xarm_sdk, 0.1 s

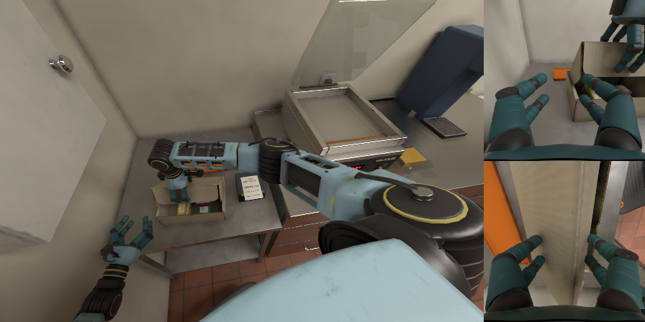R 528 -38 160, 9 -4 -100, -89 45 -10, 65, tips 18 -40 131, 19 41 131, -19 41 131, -19 -40 131. L 502 142 141, 84 -54 -6, -54 -84 3, 50, tips 18 33 131, 19 -33 131, -19 -33 131, -19 32 131. Base. Head -31 50. Camera 118 -38 753, 54 -33 -77, -52 -85 0
right.set_servo_cartesian([528.1, -38.4, 160.3, -174.5, 0.0, -116.9])
right.set_gripper_position(493)
right.move_thumb(18.2, -40.2, 130.8)
right.move_index(18.6, 40.8, 131.1)
right.move_middle(-18.6, 40.7, 131.2)
right.move_ring(-18.6, -39.9, 131.1)
left.set_servo_cartesian([501.5, 141.5, 140.8, 150.3, -86.3, -3.1])
left.set_gripper_position(379)
left.move_thumb(18.4, 33.3, 130.8)
left.move_index(18.6, -32.7, 131.4)
left.move_middle(-18.6, -32.7, 131.1)
left.move_ring(-18.6, 32.5, 130.9)
base.move(0.0, 0.0, 0.0)
head.move(-31.5, 50.5)

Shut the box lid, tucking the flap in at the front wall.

right.set_servo_cartesian([520.9, -35.8, 142.7, -163.7, 0.1, -116.9])
right.set_gripper_position(456)
right.move_thumb(18.3, -38.7, 130.8)
right.move_index(18.6, 36.5, 131.1)
right.move_middle(-18.6, 37.1, 131.3)
right.move_ring(-18.6, -35.9, 131.2)
left.set_servo_cartesian([502.1, 144.3, 141.9, 148.7, -86.5, -1.5])
left.set_gripper_position(381)
left.move_thumb(18.3, 33.4, 130.7)
left.move_index(18.6, -33.0, 131.3)
left.move_middle(-18.6, -33.4, 130.9)
left.move_ring(-18.6, 33.5, 130.8)
base.move(-0.1, 0.0, 0.0)
head.move(-31.4, 50.4)
